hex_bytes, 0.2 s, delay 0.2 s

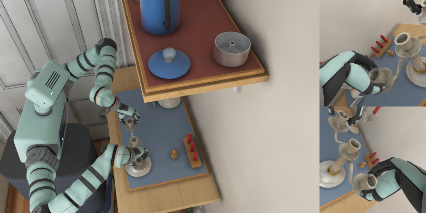R -113 1034 556, 0 100 -1, 73 1 68, 37, tips 12 14 104, 20 64 105, 6 64 105. L -162 1035 751, 0 100 0, -100 0 -7, 38, tips 13 -14 104, 20 -64 105, 5 -65 105. Base. Camera 1273, -2 78 63, 100 3 0

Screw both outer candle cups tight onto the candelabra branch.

7F98067FD7F87F671AB0F8018198008007E68007F98198028057F27F681A7F5720B587F47FD80180081680080081B800800800800
